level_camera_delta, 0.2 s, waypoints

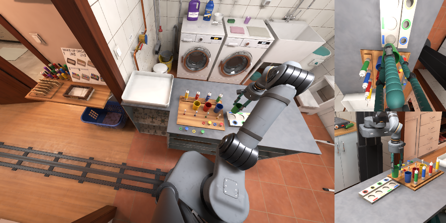R 523 688 437, 0 100 -1, 65 0 -76, 52. Base. Camera 839, 0 87 50, 100 0 0

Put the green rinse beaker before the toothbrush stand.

R547523491501500499497 B500500500
